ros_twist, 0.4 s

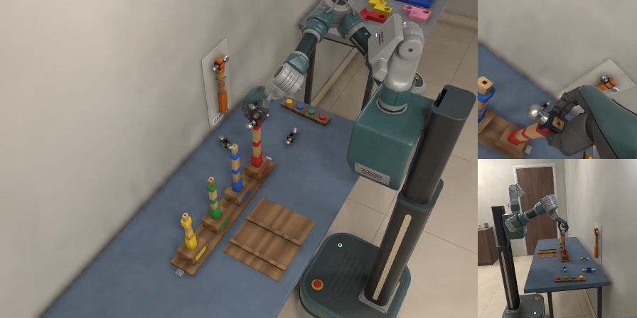R 452 49 288, 1 -4 -100, 100 1 1, 25, tips 14 28 124, 23 68 125, 7 68 125, -10 42 56, -22 42 51. Base. Camera -137 971 1304, 39 -54 -74, -83 -55 -4

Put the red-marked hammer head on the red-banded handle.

twist: {linear: {x: -0.001, y: 0.001, z: -0.002}, angular: {x: 0.00, y: 0.00, z: 0.00}}
gripper: {position: 0.030}
thumb: {thumb_x: -0.006, thumb_y: -0.053, thumb_z: 0.015}
index: {index_x: 0.003, index_y: 0.030, index_z: 0.007}
middle: {middle_x: 0.001, middle_y: 0.029, middle_z: 0.009}
ring: {ring_x: 0.000, ring_y: 0.000, ring_z: 0.000}
little: {little_x: 0.000, little_y: 0.000, little_z: 0.000}
cmd_vel: {linear: {x: 0.000, y: 0.000}, angular: {z: 0.000}}
